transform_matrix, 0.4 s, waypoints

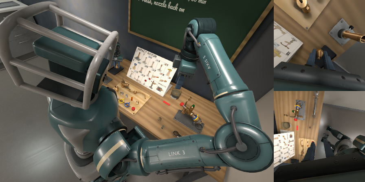R 358 -160 505, 1 0 -100, -80 -60 0, 28. L 476 515 123, 0 0 -100, -68 73 0, 23. Base. Camera -25 -334 850, 46 50 -73, 78 -62 7
right matrix: 0.595 -0.803 0.007 0.358 -0.803 -0.595 -0.003 -0.160 0.007 -0.004 -1.000 0.505; gripper: 0.028
left matrix: -0.735 -0.678 0.001 0.476 -0.678 0.735 0.003 0.515 -0.002 0.002 -1.000 0.123; gripper: 0.023
base: 0.000 0.000 0.000

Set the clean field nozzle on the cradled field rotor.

right matrix: 0.595 -0.803 0.008 0.358 -0.803 -0.595 -0.003 -0.160 0.007 -0.005 -1.000 0.505
left matrix: -0.519 -0.855 -0.006 0.492 -0.855 0.519 0.000 0.380 0.003 0.006 -1.000 0.186; gripper: 0.000
